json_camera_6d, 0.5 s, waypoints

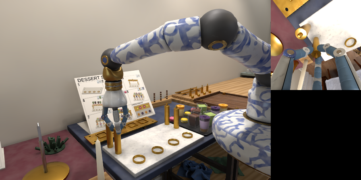R -69 142 673, 4 97 22, 92 5 -40, 18, tips 0 -15 145, 15 3 146, -12 15 146. Base. Camera 399, -4 -97 -22
{"arm": {"position": [-0.069, 0.142, 0.673], "rotation": [0.398, -0.217, 0.891, 0.916, 0.053, -0.397], "gripper": 0.018, "thumb": [0.000, -0.015, 0.145], "index": [0.015, 0.003, 0.146], "middle": [-0.012, 0.015, 0.146]}, "base": [0.000, 0.000, 0.000]}

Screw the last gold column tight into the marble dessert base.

{"arm": {"position": [-0.068, 0.140, 0.671], "rotation": [0.265, -0.221, 0.939, 0.963, 0.021, -0.267], "gripper": 0.019, "thumb": [0.000, -0.016, 0.145], "index": [0.017, 0.004, 0.146], "middle": [-0.013, 0.016, 0.146]}, "base": [0.000, 0.000, 0.000]}
